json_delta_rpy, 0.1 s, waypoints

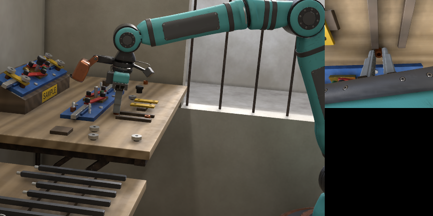R 796 277 20, 9 3 -100, -31 95 0, 16. Camera 250 1839 447, 24 -94 -24, -96 -26 7

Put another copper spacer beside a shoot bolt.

{"arm": {"position": {"x": 4.0, "y": 4.6, "z": 43.9}, "rotation": {"roll": 0.1, "pitch": -0.1, "yaw": 0.0}, "grip": 0.00}}
